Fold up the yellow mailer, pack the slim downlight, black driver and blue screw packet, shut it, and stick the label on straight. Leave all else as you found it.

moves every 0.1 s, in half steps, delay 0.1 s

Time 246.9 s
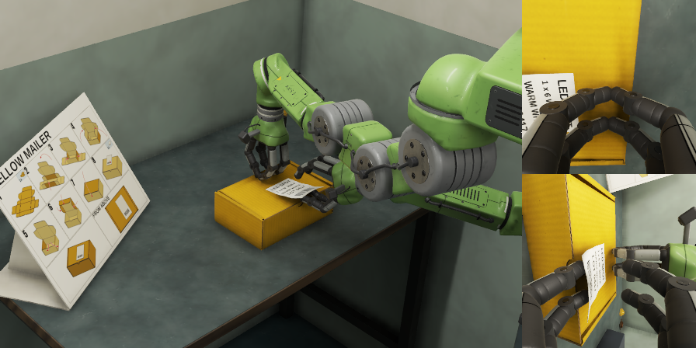C530 R533731653427537557474407527037t518469646i518522646m482521646r482471646e654714600 L511739677497600504431496573000t519507643i518497644m482495643r482505643e544671604

Lt500490495i500516491m500515492r500485492
Lt500497499i500506497m500505498r500494498
Lt500503501i500497502m500497502r500503502
Lt500503501
Li500498501
Lt500493497i500510495m500509495r500490495
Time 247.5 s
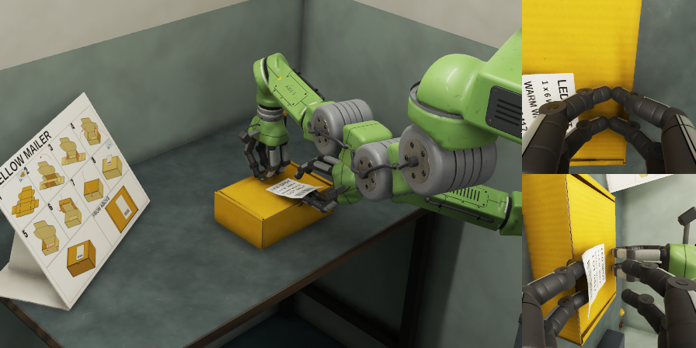C530 R533731653427537557474407527036t518469646i518521646m482521646r482471646e654714600 L511739677497600504431496573000t519510644i518494645m482492644r482508644e544671604

Lt500482491i500524485m500524486r500476486
Lt500477486i500531477m500531478r500469478
Lt500483491i500524484m500524485r500476485
Lt500491495i500515491m500514492r500486492
Lt500498499i500505498m500505498r500495498
Lt500503501i500497502m500497502r500503502
Lt500503501
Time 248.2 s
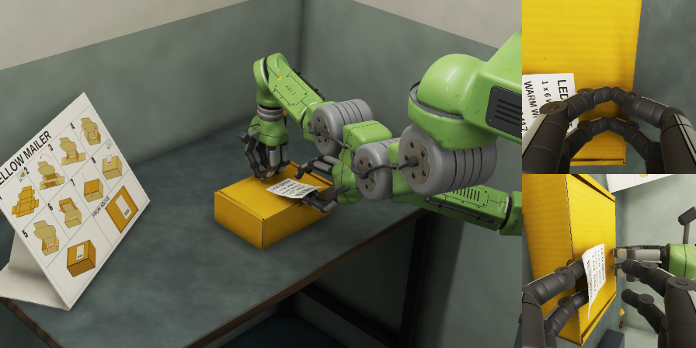C530 R533731653427537557474407527036t518469646i518521646m482521646r482471646e654714600 L511739677497600504431496573000t519507643i518496644m482494643r482505643e544671604

hold
Lt500493497i500511495m500511495r500489495
Lt500482491i500524485m500525486r500475485
Lt500477486i500531477m500532478r500468477
Lt500483490i500524483m500525484r500475483
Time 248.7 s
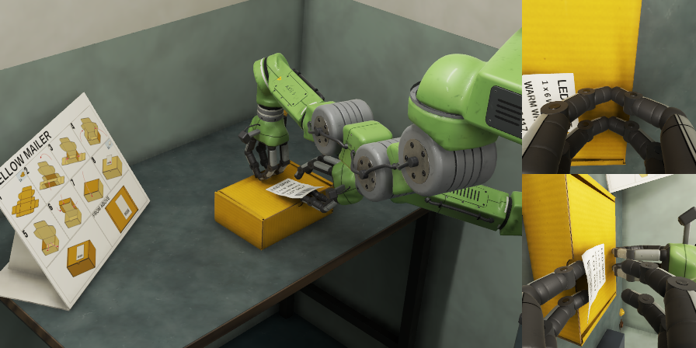C530 R533731653427537557474407527036t518469646i518521646m482521646r482471646e654714600 L511739677497600504431496573000t519507643i518497644m482495643r482505643e544671604

Lt500490495i500515491m500515491r500484491
Lt500498499i500505498m500505498r500494498
Lt500503501i500497501m500497501r500502501
Lt500503501r500502501
Li500498501
Lt500493497i500511495m500510495r500491495
Lt500482491i500525485m500524486r500476485
Lt500477486i500531477m500531478r500469477
